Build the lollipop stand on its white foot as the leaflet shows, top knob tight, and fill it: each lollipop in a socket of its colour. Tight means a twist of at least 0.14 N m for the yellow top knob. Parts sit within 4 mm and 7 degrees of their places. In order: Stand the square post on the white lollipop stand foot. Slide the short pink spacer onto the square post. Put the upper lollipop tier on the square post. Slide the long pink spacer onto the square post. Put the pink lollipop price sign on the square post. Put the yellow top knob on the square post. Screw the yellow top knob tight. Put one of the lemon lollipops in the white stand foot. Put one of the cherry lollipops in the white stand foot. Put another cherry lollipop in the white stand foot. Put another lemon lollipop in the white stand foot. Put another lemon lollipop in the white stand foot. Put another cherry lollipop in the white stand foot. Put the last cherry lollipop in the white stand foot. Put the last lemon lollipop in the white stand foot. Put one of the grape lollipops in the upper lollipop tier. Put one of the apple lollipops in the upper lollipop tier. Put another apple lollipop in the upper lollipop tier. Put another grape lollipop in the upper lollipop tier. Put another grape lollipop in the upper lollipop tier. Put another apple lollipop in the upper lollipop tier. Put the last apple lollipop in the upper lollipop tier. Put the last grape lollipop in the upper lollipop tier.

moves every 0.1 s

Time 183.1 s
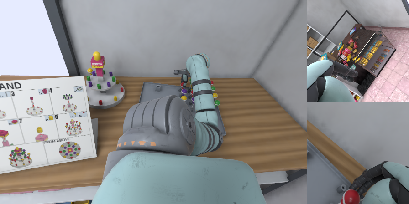C544 R551617407500600500511500599021t512521604i520555606m506555605e556604318 L401527162500600500600500492081t513510603i518411604m503410605e461519106 E415544

R493480497500499500500
R484480494500498500500t501509498
R470482491499497500500
R458484487499495500500t501510498m500495499e494501507
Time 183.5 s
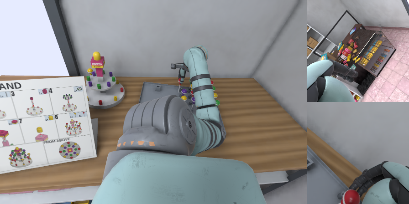C544 R543609404500600500508500600021t512521604i520555605m506555605e556602320 L401527162500600500600500492081t513510603i518411604m503410605e461519106 E415544

R451485485499494500500t501511498i499494499e492502508
R449485485499494501500e493499511
R449485485499494501500t501512497e494496513
R449486484499494501500i499493498e493495515
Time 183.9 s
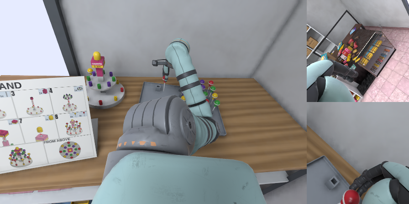C544 R522603398500600500499501600021t512522605i520555606m506555606e553602324 L401527162500600500600500492081t513510603i518411604m503410605e461519106 E415544

R449487484499493501500
R448487484499493501500
R448487484499493501500
R449487484499493501500e488483526
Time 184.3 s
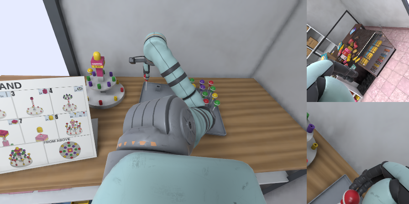C544 R499598391500600499490501599020t512522604i520555606m506555606e551596333 L401527162500600500600500492081t513510603i518411604m503410605e461519106 E415544

R448487485499492501500e484481528
R448486486499492501500e481477530
R448486487499493501500e477475530
R448486488499493501500e472475529
